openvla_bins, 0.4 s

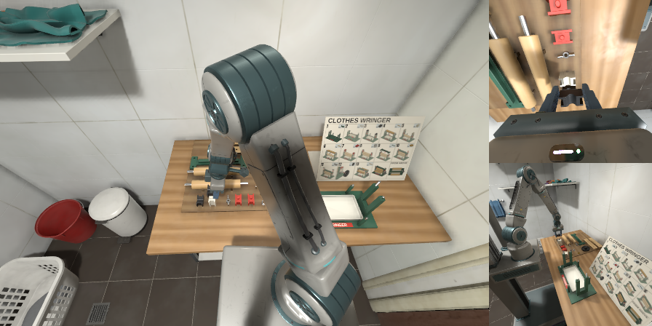R -110 105 761, -18 61 77, 3 79 -62, 45. Base. Camera 1567, 0 -62 -78

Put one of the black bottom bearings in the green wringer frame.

194 108 96 129 130 129 81 128 128 128
